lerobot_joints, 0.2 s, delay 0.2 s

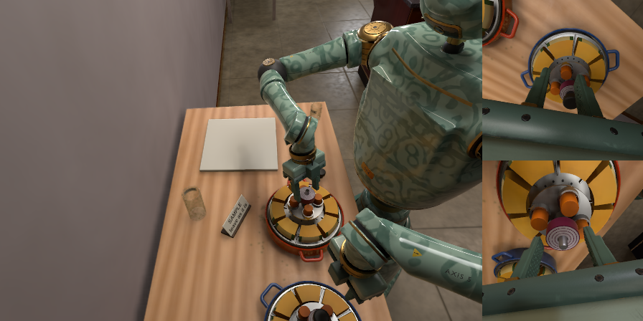R joints 81 18 -84 108 -128 98 133, 368 23 168, -6 24 -97, -96 -27 0, 58. L joints 119 60 -117 114 128 -96 80, 421 301 226, 0 0 -100, -3 100 0, 36. Torso joints 399. Base. Camera 648 454 867, -15 -65 -75, -95 30 -7
{"right_j1.pos": 80.7, "right_j2.pos": 18.4, "right_j3.pos": -84.2, "right_j4.pos": 108.1, "right_j5.pos": -127.8, "right_j6.pos": 98.0, "right_j7.pos": 132.5, "right_grip.pos": 53, "left_j1.pos": 118.5, "left_j2.pos": 60.4, "left_j3.pos": -116.9, "left_j4.pos": 113.6, "left_j5.pos": 127.8, "left_j6.pos": -96.0, "left_j7.pos": 80.3, "left_grip.pos": 32, "t1.pos": 398.7, "forward.pos": 0.0, "left.pos": 0.0, "turn_left.pos": 0.0}

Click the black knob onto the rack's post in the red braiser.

{"right_j1.pos": 83.1, "right_j2.pos": 20.5, "right_j3.pos": -83.0, "right_j4.pos": 109.5, "right_j5.pos": -124.8, "right_j6.pos": 99.7, "right_j7.pos": 128.5, "right_grip.pos": 50, "left_j1.pos": 118.6, "left_j2.pos": 60.4, "left_j3.pos": -116.9, "left_j4.pos": 113.6, "left_j5.pos": 127.8, "left_j6.pos": -96.0, "left_j7.pos": 80.4, "left_grip.pos": 32, "t1.pos": 398.8, "forward.pos": 0.1, "left.pos": -0.1, "turn_left.pos": 0.0}
